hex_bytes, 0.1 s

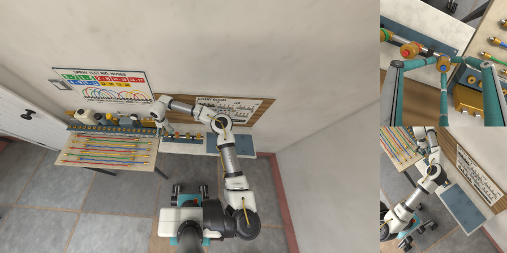R -183 888 422, 0 100 0, -98 0 18, 37, tips 0 -25 200, 22 12 200, -22 13 200. Base. Camera 980, 0 88 47, 100 0 0

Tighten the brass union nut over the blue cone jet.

8008028057FF802772C7B800800800800800800800800800800800800
